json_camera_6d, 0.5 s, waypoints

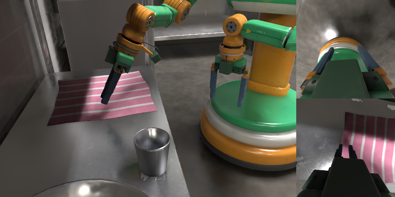R -116 -5 677, -43 83 36, -19 -47 86, 20. L 245 0 788, 4 87 49, -77 -28 57, 80. Camera 682, -4 -87 -49
{"right": {"position": [-0.116, -0.005, 0.677], "rotation": [-0.884, -0.301, -0.358, -0.187, -0.475, 0.860], "gripper": 0.020}, "left": {"position": [0.245, 0.000, 0.788], "rotation": [-0.635, 0.402, -0.660, -0.771, -0.281, 0.571], "gripper": 0.080}}

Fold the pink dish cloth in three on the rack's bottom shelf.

{"right": {"position": [-0.116, -0.004, 0.678], "rotation": [-0.884, -0.302, -0.358, -0.186, -0.476, 0.859], "gripper": 0.020}, "left": {"position": [0.246, 0.019, 0.798], "rotation": [-0.635, 0.401, -0.660, -0.771, -0.281, 0.571], "gripper": 0.080}}
